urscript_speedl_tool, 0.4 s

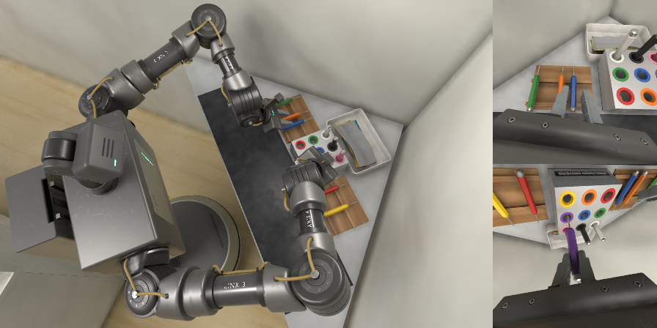R 201 955 373, 48 71 52, -61 -15 77, 16. L 87 1054 569, 66 71 25, 23 13 -96, 25. Base. Camera 1969, -5 93 35, 100 6 0

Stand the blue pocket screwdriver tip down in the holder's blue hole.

speedl(in_tool([-0.033, 0.017, 0.059, -0.04, 0.00, -0.48]), a=5) # right
rq_move(231) # right
speedl(in_tool([-0.052, 0.004, 0.098, 0.01, -0.01, -0.41]), a=5) # left
rq_move(197) # left
set_base([0.000, 0.000, 0.000])
